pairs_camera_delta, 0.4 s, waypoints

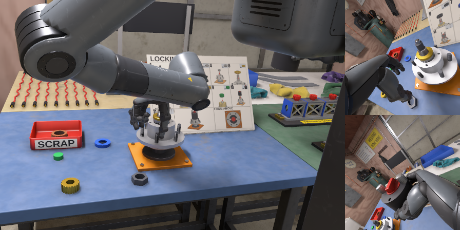R 364 -197 1030, -97 22 -8, -16 -37 92, 77, tips 10 1 123, 28 93 125, 6 95 125, -17 96 121. L -62 37 903, -12 91 39, 79 32 -52, 61, tips 17 -8 123, 27 -86 125, 6 -86 125, -13 -40 66. Base. Camera 505, 8 -93 -36

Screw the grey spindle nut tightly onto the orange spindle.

R: position x=+0 y=-2 z=-1 rotation rx=+0.1 ry=+0.0 rz=+0.0 grip=-15 thumb thumb_x=+9 thumb_y=+42 thumb_z=-4 index index_x=-1 index_y=-23 index_z=-1 middle middle_x=-1 middle_y=-13 middle_z=-1 ring ring_x=+1 ring_y=-5 ring_z=+0 | L: position x=-24 y=+101 z=-18 rotation rx=-1.6 ry=-1.0 rz=-2.3 grip=+1 thumb thumb_x=+0 thumb_y=+0 thumb_z=+0 index index_x=+0 index_y=+0 index_z=+0 middle middle_x=+0 middle_y=+0 middle_z=+0 ring ring_x=+0 ring_y=+0 ring_z=+0 | base forward=+0 left=+0 turn_left=+0.0
